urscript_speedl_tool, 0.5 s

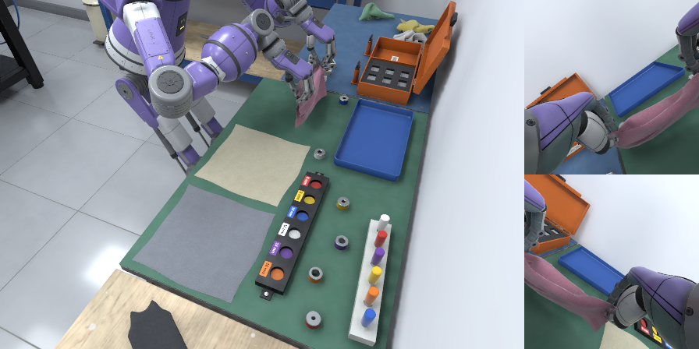R 107 596 870, 11 99 -4, 91 -11 -40, 0, tips 16 41 122, 21 55 124, 4 57 124, -12 53 122. L 185 597 1052, 10 99 -4, -91 11 39, 2, tips 16 -41 122, 21 -57 124, 4 -58 125, -13 -54 122. Base. Camera 731, 0 73 68, 100 0 0

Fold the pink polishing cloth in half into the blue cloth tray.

speedl(in_tool([0.006, -0.086, 0.024, 0.04, 0.00, -0.02]), a=5) # right
rq_move(254) # right
set_thumb([0.000, 0.000, 0.000]) # right
set_index([0.000, 0.000, 0.000]) # right
set_middle([0.000, 0.000, 0.000]) # right
set_ring([0.000, 0.000, 0.000]) # right
speedl(in_tool([-0.004, 0.085, 0.023, -0.03, 0.00, 0.00]), a=5) # left
rq_move(255) # left
set_thumb([0.000, 0.000, 0.000]) # left
set_index([0.000, 0.000, 0.000]) # left
set_middle([0.000, 0.000, 0.000]) # left
set_ring([0.000, 0.000, 0.000]) # left
set_base([0.000, 0.000, 0.000])
